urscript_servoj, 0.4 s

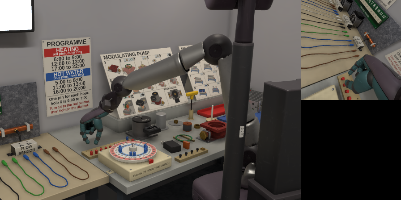R joints -46 23 7 92 4 29 -11, 388 459 68, -1 -1 -100, 51 86 -1, 7, tips 15 31 125, 16 63 125, 6 43 74, -10 40 66, -21 39 59. Torso joints 534. Base. Camera -823 703 585, 89 -35 -28, -36 -93 1
servoj([-0.7954, 0.3956, 0.1298, 1.6055, 0.0665, 0.5120, -0.1856])
rq_move(238)
set_thumb([0.015, 0.031, 0.125])
set_index([0.016, 0.063, 0.125])
set_middle([0.006, 0.043, 0.074])
set_ring([-0.010, 0.040, 0.066])
set_little([-0.021, 0.039, 0.059])
set_torso([0.534])
set_base([0.000, 0.000, 0.0000])

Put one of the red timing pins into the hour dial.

servoj([-0.8762, 0.4479, 0.0506, 1.6571, 0.0085, 0.3910, -0.0488])
rq_move(239)
set_thumb([0.015, 0.032, 0.125])
set_index([0.015, 0.062, 0.125])
set_middle([0.006, 0.044, 0.074])
set_ring([-0.010, 0.041, 0.065])
set_little([-0.021, 0.039, 0.060])
